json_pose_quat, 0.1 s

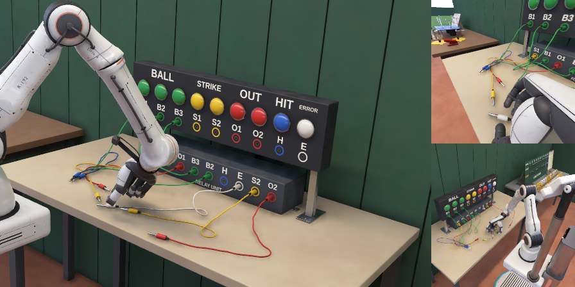R 451 -47 38, -33 43 -84, 83 56 -4, 24, tips 23 35 155, 23 99 157, 9 61 105, -14 57 94, -30 56 84. Base. Camera -699 -1235 755, 78 55 -30, 60 -80 7
{"arm": {"position": [0.451, -0.047, 0.038], "rotation": [0.259, -0.453, -0.845, -0.116], "gripper": 0.024, "thumb": [0.023, 0.035, 0.155], "index": [0.023, 0.099, 0.157], "middle": [0.009, 0.061, 0.105], "ring": [-0.014, 0.057, 0.094], "little": [-0.030, 0.056, 0.084]}, "base": [0.000, 0.000, 0.000]}

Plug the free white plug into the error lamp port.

{"arm": {"position": [0.451, -0.049, 0.033], "rotation": [0.242, -0.450, -0.851, -0.120], "thumb": [0.024, 0.034, 0.155], "index": [0.023, 0.098, 0.157], "ring": [-0.014, 0.058, 0.094]}}
